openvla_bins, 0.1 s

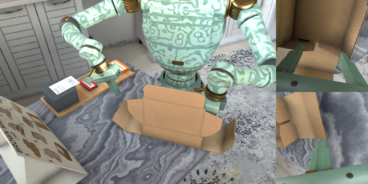R -85 2 1020, 44 76 47, -84 16 52, 0. L 248 100 905, -6 73 68, 34 -63 70, 72. Base. Camera 752, -5 -76 -65

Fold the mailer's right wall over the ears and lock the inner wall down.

128 128 128 128 128 128 0 128 128 128 128 128 128 167 128 128 128
